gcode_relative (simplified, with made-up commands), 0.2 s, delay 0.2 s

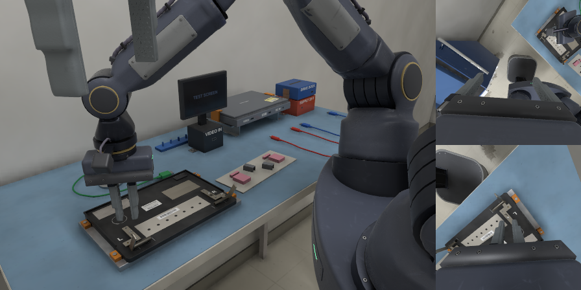R 511 29 75, 0 -1 -100, 94 35 0, 16. L 366 256 391, 0 0 -100, 0 -100 0, 110. Base. Camera 230 501 435, 20 -89 -40, -98 -21 -2

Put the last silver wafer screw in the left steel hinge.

T1 G91 G1 X12.0 Y-30.9 Z2.6 A0.0 B0.0 C15.6 S15.7
